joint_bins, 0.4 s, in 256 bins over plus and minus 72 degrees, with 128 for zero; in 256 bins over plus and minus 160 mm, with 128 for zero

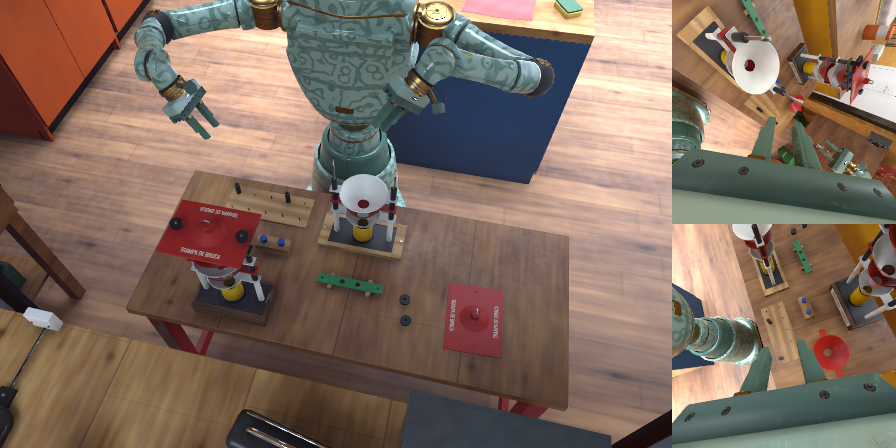R joints 91 68 -66 101 -98 103 -79, 481 -289 346, 8 53 -85, 99 -15 0, 36. L joints 89 65 -56 134 117 -82 -49, 428 157 396, 41 -56 -72, 44 -58 69, 24. Torso joints 305. Base. Camera 1389 290 1365, -55 -15 -82, -22 97 -3

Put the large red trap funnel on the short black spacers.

128 128 128 128 128 128 129 84 127 129 128 128 128 129 127 56 128 125 54 119
